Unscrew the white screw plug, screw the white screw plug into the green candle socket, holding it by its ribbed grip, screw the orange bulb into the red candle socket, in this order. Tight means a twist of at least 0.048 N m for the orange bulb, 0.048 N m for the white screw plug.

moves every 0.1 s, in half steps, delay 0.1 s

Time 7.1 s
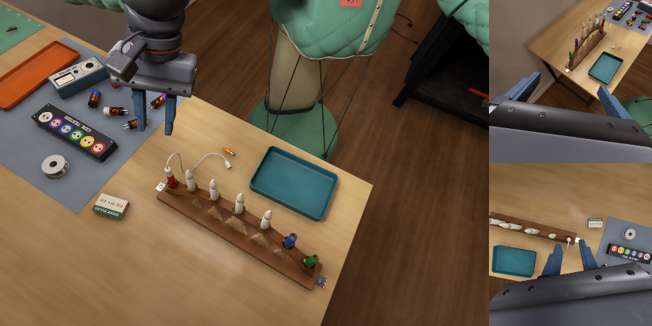C560 R470601321486594469401488507032e406597431 L608588296425563480497528596110e722631375

R499556502500530492500
R500562500500534492500
R500564500500536492500
R500562500502536492500
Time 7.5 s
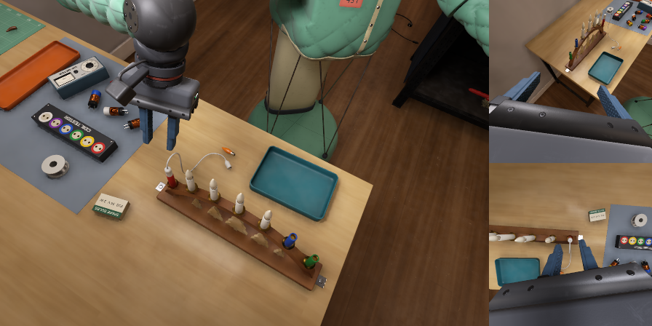C560 R470612321485595472404492527032e406598432 L608588296425563480497528596110e722631375

R499562502502534492500
R501564502500534492500
R499560502500534494500
R499554502499532496500
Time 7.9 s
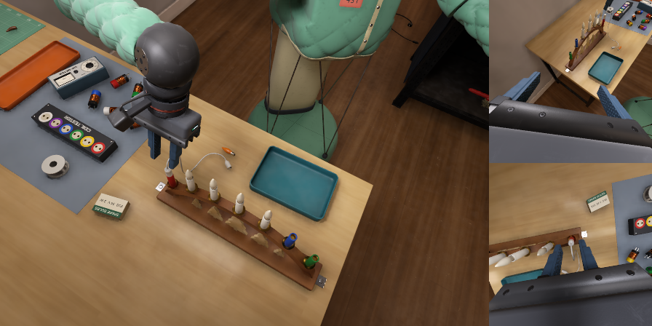C560 R470626321484596477414497550032e405600433 L608588295425563480497528596110e722631375

R501546502501526496500
R501530502501518496500
R501516502
R501504502
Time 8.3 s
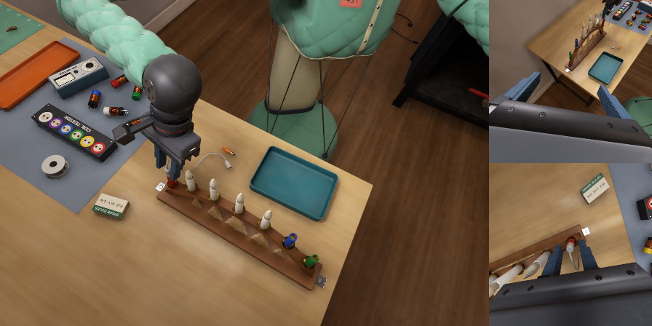C560 R469637321483597481425500566032e405601433 L608588295425563480497528596110e722631375

hold
hold
hold
R501496502500502500477
hold
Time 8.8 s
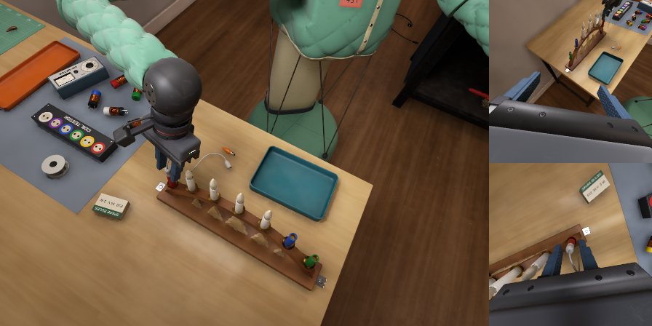C560 R469638321483597481425500567032e405601433 L608588296425562480497528596110e722631375

hold
hold
R501496502
hold
R501496502500496500496
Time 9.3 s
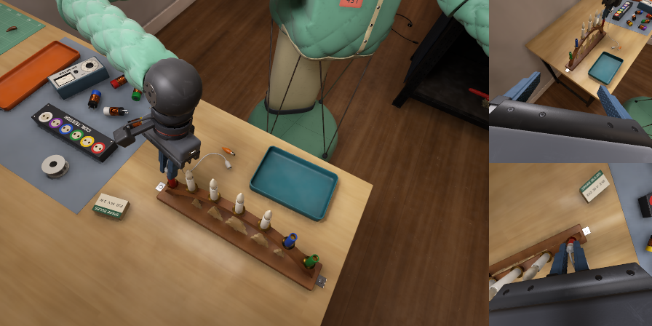C560 R469638320483597481426500567013e406601433 L608588295425562480497528596110e722631375

R501496502498478499504
R501496502498456499500
R501496502499434502500
R501496502499418502500
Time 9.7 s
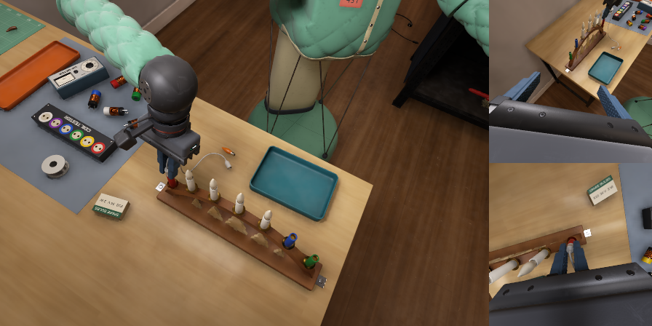C560 R469638320488597478414500550013e405601435 L608588296425562480497528596110e722631375

R503496503500408500500
R503496503499406502500
R503496503499408502500
R503496503500408500500
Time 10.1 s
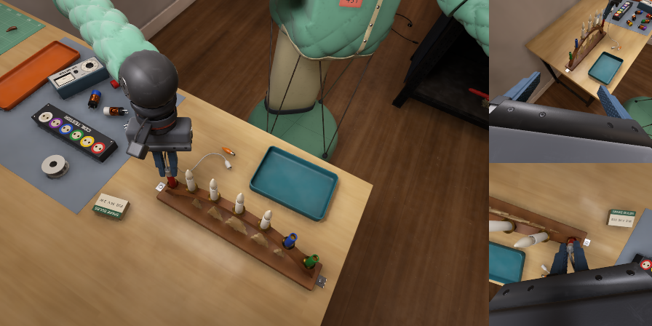C560 R470638320503597475401500487013e403600442 L608588296425563480497528596110e722631375

R503496503500408500500
R503496503498410499500
R503496503498420499500
R503496503498438499500
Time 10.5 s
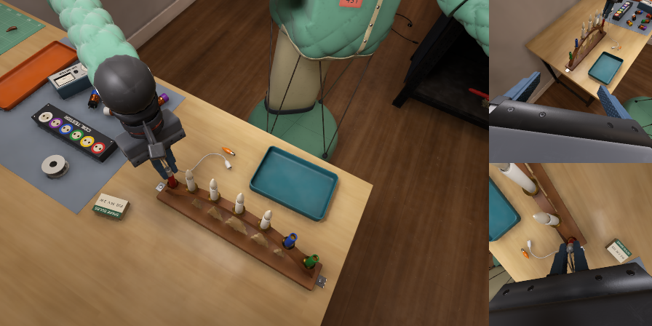C560 R470638320519597482429501429013e403600443 L608588295425563480497528596110e722631375

R503496503498462499500
hold
hold
hold
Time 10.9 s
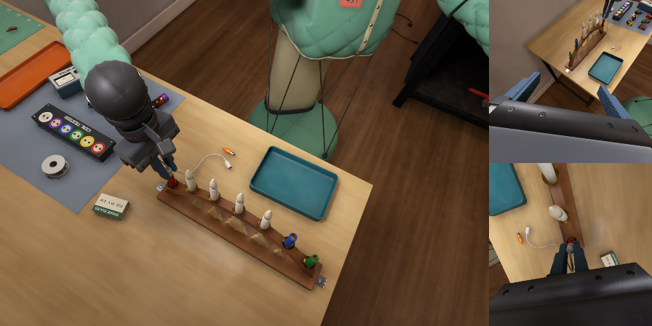C560 R470638321522597487447500415013e403600441 L608588296425563480497528596110e722631375

hold
hold
R503496503500500500510
R503496503500500500507
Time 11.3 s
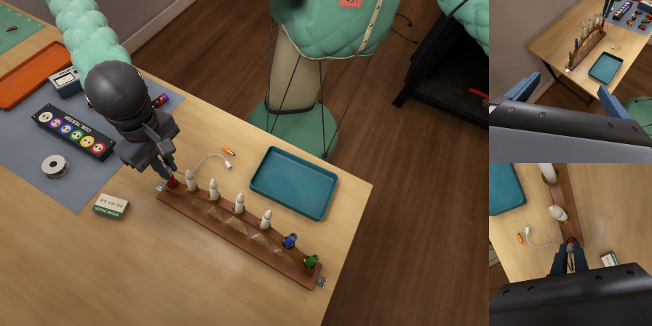C560 R470638321522597487447500415013e403600441 L608588296425563480497528596110e722631375

hold
hold
R499498502500512500500
R499498502500536500500
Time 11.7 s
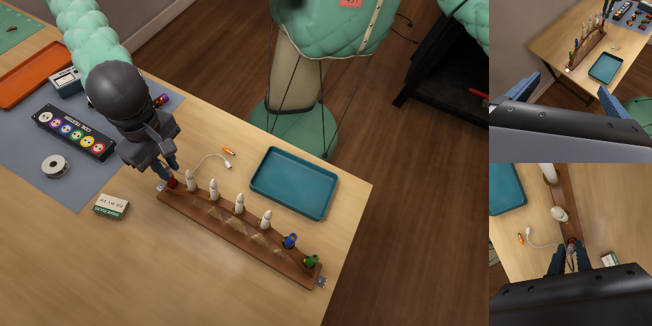C560 R470638321522597487447500415020e403600441 L608588296425562480497528596110e722631375

R500498500498562501500
R502496501498582501500
R502494501500594500500
R499496502500600500500
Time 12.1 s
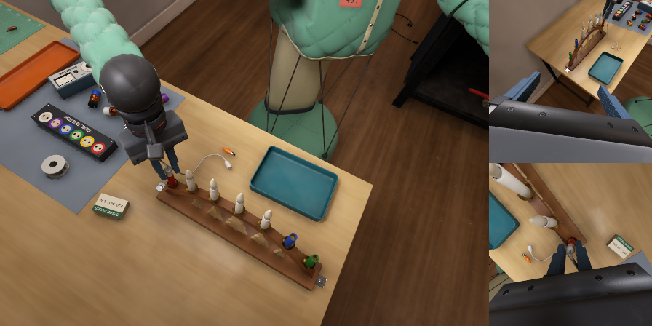C560 R470638320513597478414500450020e403600443 L608588296425562480497528596110e722631375

R499498502500600500500
R499496502500600500500
R499494502500602500500
R499496502499600502500
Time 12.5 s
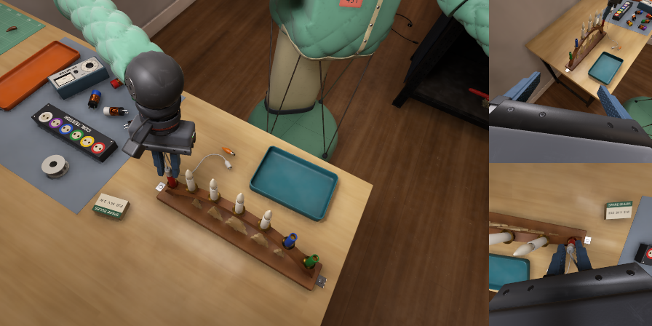C560 R469638320495597475402500521020e404600440 L608588295425563480497528596110e722631375

R501498502499600502500e516502444 Le495502496
R501496504500600500500
R501494504498604499500
R501496504499588502500
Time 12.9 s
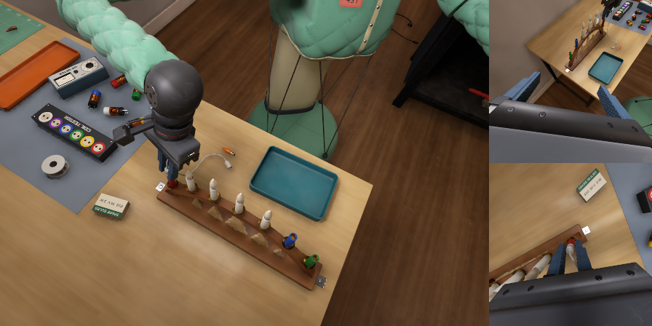C560 R469638320480597484439500579020e406601432 L608588296425563480497528596110e722630375

R501496504502556501500
R501494502500528500500
L501496504
hold
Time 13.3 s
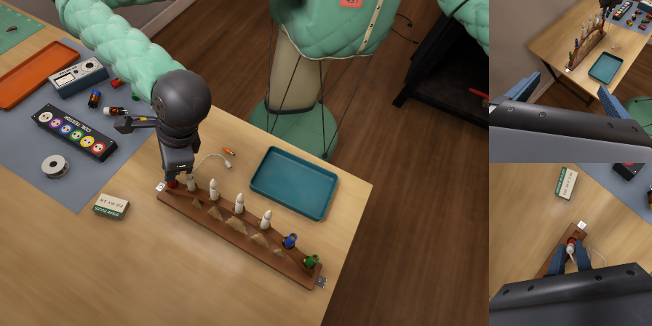C560 R469638321475597492470500595020e408601426 L608588295425563480497528596110e722630375

hold
hold
R501498502500500500490
hold
R501496502
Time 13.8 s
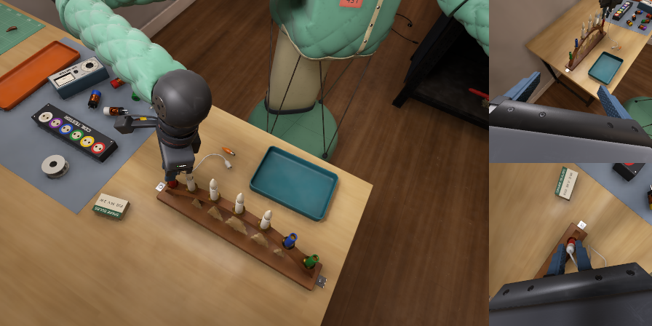C560 R469638321475597492469500595014e408601426 L608588296425562480497528596110e723630375

hold
R501496502500488500497
R501496502500466500497
R502496501500440500497
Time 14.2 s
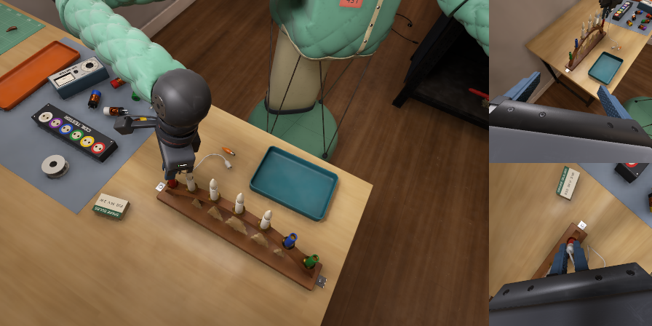C560 R469638321476597490463500593013e408601426 L608588296425562480497528596110e722630375

R502496501500418500505
R502496501499406502500
R502496501499398502500
R504496501500400500500
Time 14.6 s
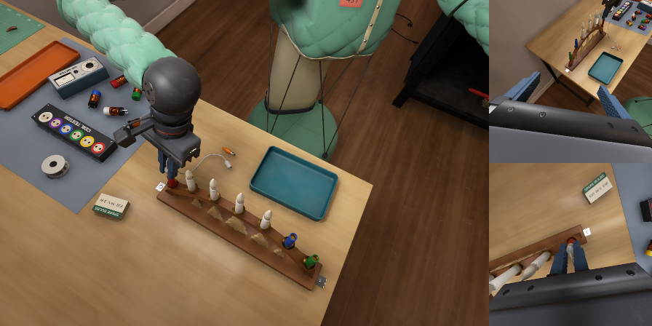C560 R469638320486597478417500556013e405601434 L608588296425562480497528596110e722630375

R504496501499400502500
R504496501499398502500
R504496501499398502500
R503496503499398502500
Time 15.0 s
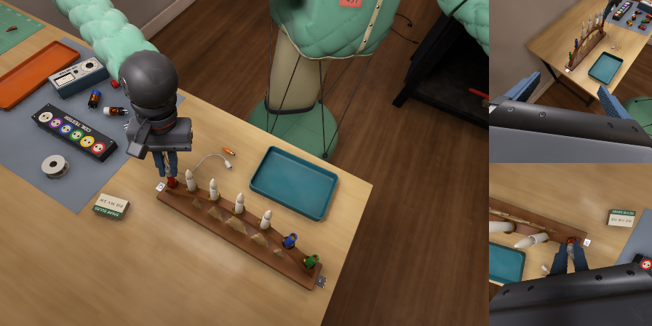C560 R470638320504597475401500487013e403600441 L608588296425563480497528596110e722631375

R503496503499398502500
R503496503500406500500
R503496503500424500500
R503496503498446501500
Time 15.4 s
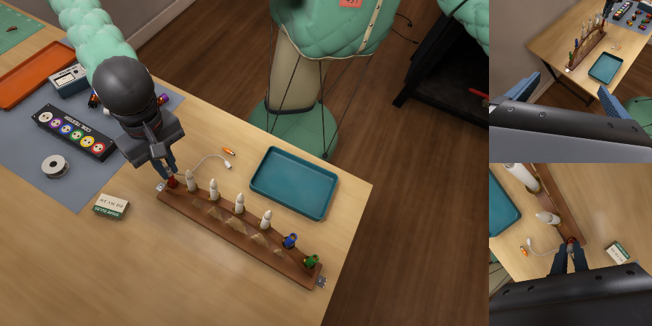C560 R470638320520597483433501426013e403600443 L608588295425563480497528596110e723631375

R503496503498474501500
R503496503500492500500 L503496503
hold
hold
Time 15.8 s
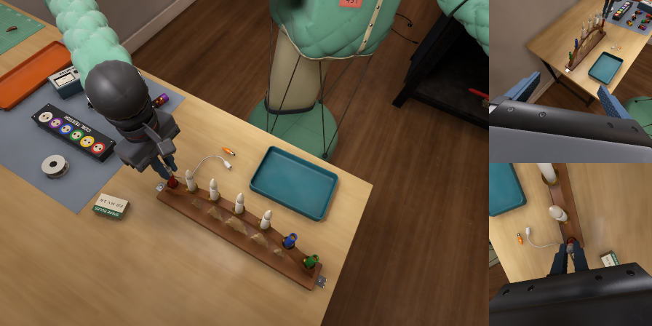C560 R470638321522597486447500415013e403600441 L608588296425563480497528596110e723630375

R501496502
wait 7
R501496502500500500510
R501496502500500500507
hold
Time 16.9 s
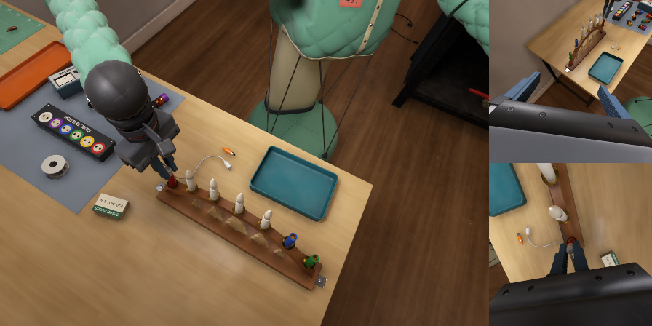C560 R470638321522597487447500415015e403600441 L608588295425563480497528596110e723630375

hold
R501496502500504500500
R501496502500524500500
R502496501499550502500
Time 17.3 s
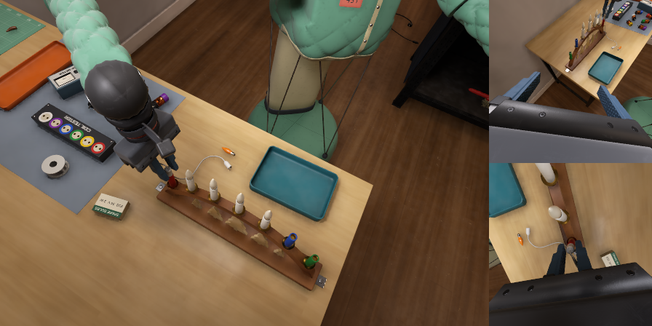C560 R470638320522597486445500417020e403600441 L608588295425563480497528596110e723630375

R502496501499574502500
R502496501498592499500
R501496502498600499500
R501496502500600500500
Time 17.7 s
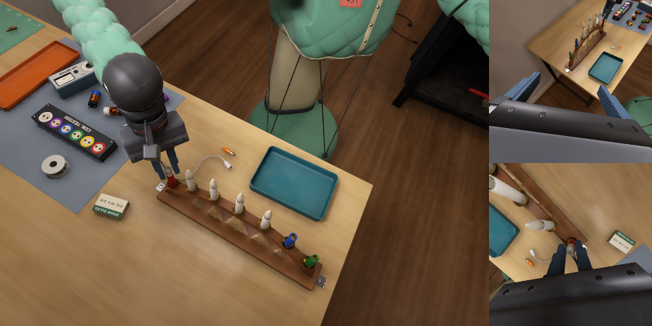C560 R470638320511597476409500459020e403600443 L608588296425562480497528596110e723630375

R499496502500600500500
R499496502500602500500
R499496502500600500500
R501496502500602500500
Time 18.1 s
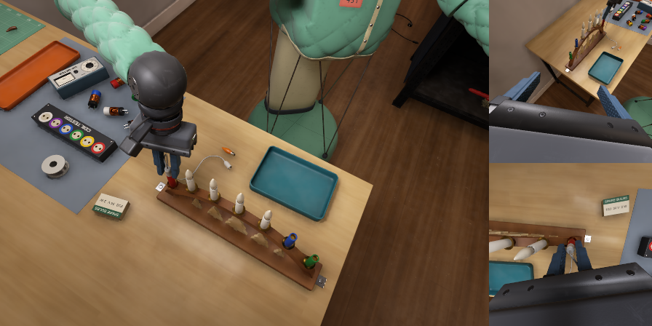C560 R470638320492597476405500531020e404601439 L608588295425563480497528596110e722630375

R499496504499600502500
R499496504499598502500e519508441
R501496504500586500500
R501496502500564500500
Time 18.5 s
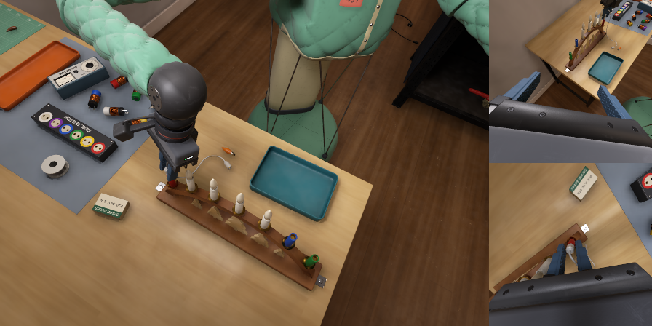C560 R469638320478597486448500585020e406602430 L608588295425563480497528596110e723630375

R501498504500538500500 L501498504
hold
hold
hold
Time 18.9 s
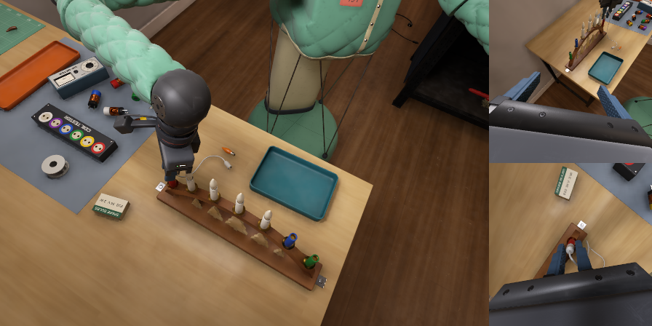C560 R469638321476597492469500595020e408603426 L608588296425563480497528596110e723630375

R502496501499500502490
R502496501
hold
hold
R501496502500488500500
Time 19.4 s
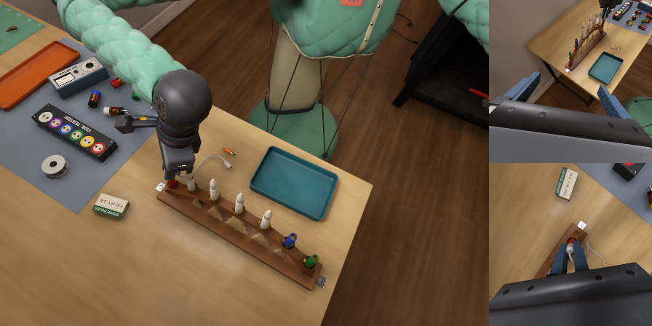C560 R469638321475596492469500595013e408603425 L608588296425562480497528596110e723630375

R501496502500464500497
R502496501500436500497
R502496501500414500497
R502496501500402500505
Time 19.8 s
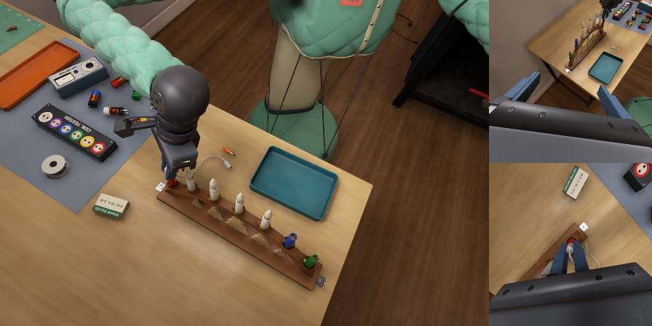C560 R469638321478597486448500585013e407602429 L608588296425562480497528596110e723630375

R502496501502398501500
R504496501501400502500
R504496501499398502500
R504496501500396500500e495502519
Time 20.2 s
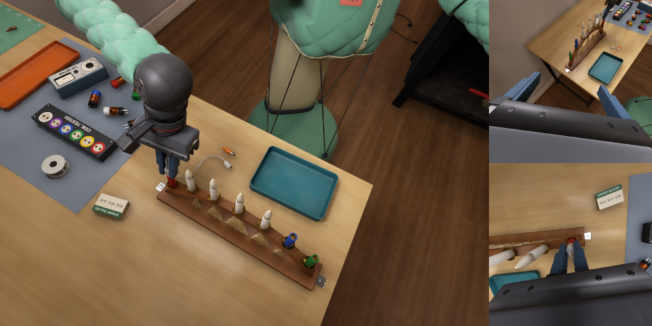C560 R470638320492597476405500531013e404600438 L608588296425562480497528596110e723630375

R504496501500398500500
R504496501499398502500
R504496501499400502500
R504496501498408499500
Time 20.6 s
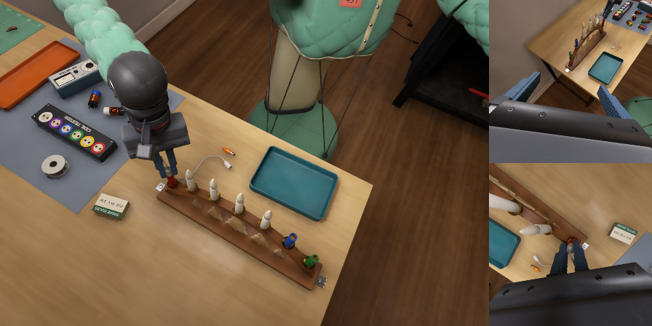C560 R470638320511597477409500458013e403599443 L608588296425563480497528596110e722631375

R503496503498424499500
R503496503499448502500
hold
R504496501498494499500
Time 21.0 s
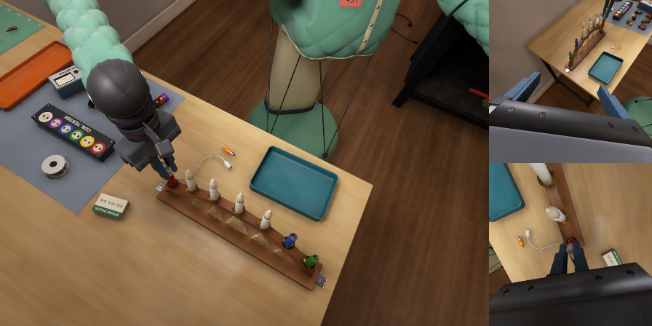C560 R470638321521597486444500417013e403600442 L608588295425563480497528596110e723631375

hold
hold
R503496503500500500510
R503496503500500500507
hold
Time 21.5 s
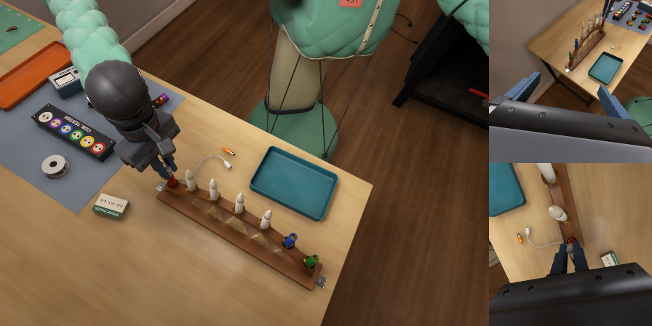C560 R470638321522597486447500415013e403600441 L608588296425563480497528596110e723630375

hold
R501496502500512500500
R499496502500536500500
R500496500500564500500
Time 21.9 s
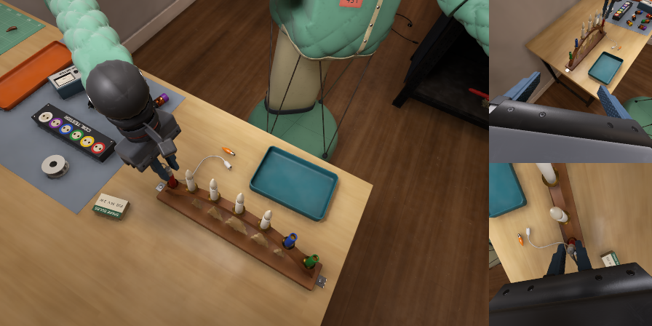C560 R470638320522597486444500417020e403600441 L608588296425562480497528596110e723630375

R500496500500584500500
R501496502499594502500
R499496502499602502500
R501496502498602499500
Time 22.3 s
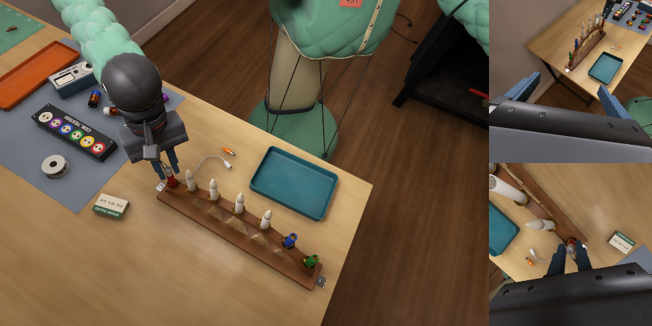C560 R470638320511597477409500458020e403599443 L608588296425563480497528596110e722630375

R500496500498600499500
R499496502500600500500
R499496502500602500500
R501496504499602502500
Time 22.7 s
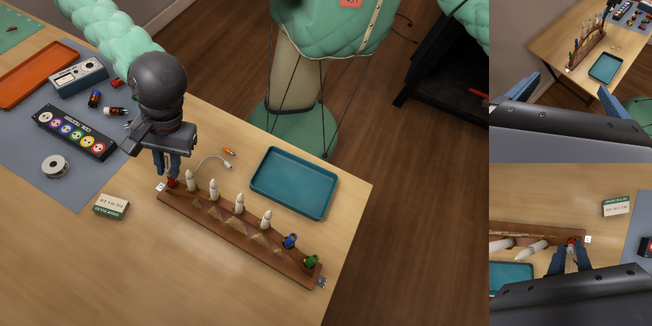C560 R469637320493597475405500530020e404601438 L608588296425563480497528596110e722630375

R501496504499600502500
R501496504500594500500e519516439
R501496504500576500500
R501494504500554500500
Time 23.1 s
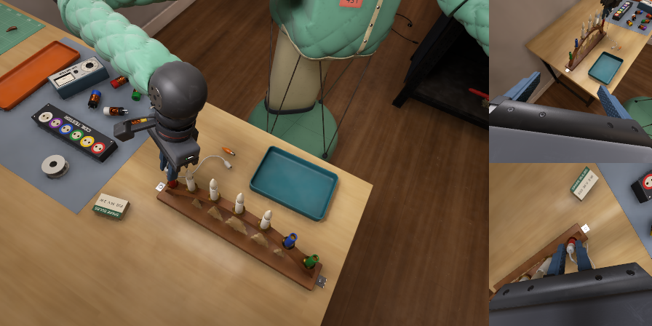C560 R469638320478597486447500585020e407604428 L608588295425563480497528596110e722630375

hold
hold
hold
hold
R502496501500502500490
